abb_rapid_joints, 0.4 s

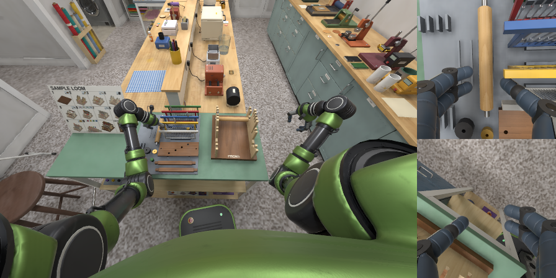R joints 49 22 109 43 -106 120, 478 -555 175, 14 -11 -98, -86 -50 -6, 46, tips 0 -32 146, 12 31 147, -12 31 147. L joints 7 25 90 40 -109 75, 651 215 97, 33 1 -94, -28 -95 -11, 35, tips 0 27 146, 12 -26 147, -12 -26 146. Torso joints 648. Base. Camera 102 -13 779, 51 -9 -85, -17 -99 0
T_ROB_R: MoveAbsJ [48.6,21.9,109.1,42.7,-105.7,119.5], vmax, fine, tool0;
T_ROB_R: g_MoveTo 46.5;
T_ROB_R: Set_thumb [0.0,-32.4,145.6];
T_ROB_R: Set_index [11.5,31.2,146.6];
T_ROB_R: Set_middle [-11.5,31.2,146.6];
T_ROB_L: MoveAbsJ [6.6,24.8,90.3,40.2,-109.4,75.4], vmax, fine, tool0;
T_ROB_L: g_MoveTo 35.3;
T_ROB_L: Set_thumb [0.0,26.6,145.6];
T_ROB_L: Set_index [11.5,-25.8,146.5];
T_ROB_L: Set_middle [-11.5,-25.7,146.2];
Set_torso [648.0];
Set_base [0.0,0.0,0.0];

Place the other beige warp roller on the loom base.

T_ROB_R: MoveAbsJ [48.7,21.8,109.2,42.7,-105.8,119.5], vmax, fine, tool0;
T_ROB_R: Set_thumb [0.0,-32.5,145.6];
T_ROB_R: Set_index [11.5,31.3,146.6];
T_ROB_L: MoveAbsJ [8.3,28.9,78.1,43.3,-107.0,81.1], vmax, fine, tool0;
T_ROB_L: Set_thumb [0.0,26.5,145.2];
T_ROB_L: Set_index [11.5,-26.1,146.7];
T_ROB_L: Set_middle [-11.5,-26.3,146.7];
Set_base [0.2,-0.1,0.0];
